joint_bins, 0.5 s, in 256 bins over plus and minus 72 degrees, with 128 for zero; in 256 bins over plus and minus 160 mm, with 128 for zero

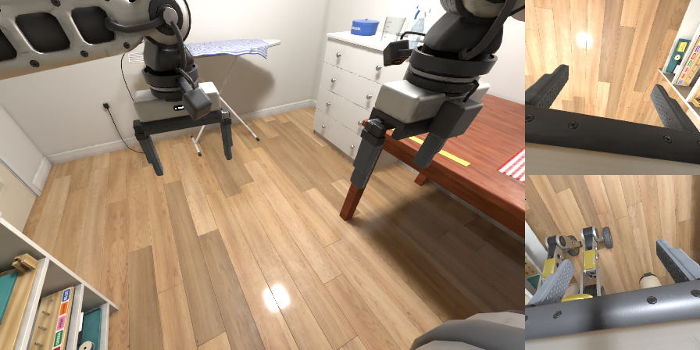R joints -8 106 34 133 -61 96 -129, 274 -296 1060, 0 0 -100, 0 -100 0, 110. L joints 106 7 -92 78 -75 93 -108, 445 -29 1028, 0 0 -100, 0 100 0, 110. Torso joints 382. Base. Head -21 42. Camera 117 -31 1262, 70 -27 -66, -36 -93 0

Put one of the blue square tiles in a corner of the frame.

128 128 128 128 128 128 128 255 128 128 128 128 128 128 128 255 128 199 138 156 128 128
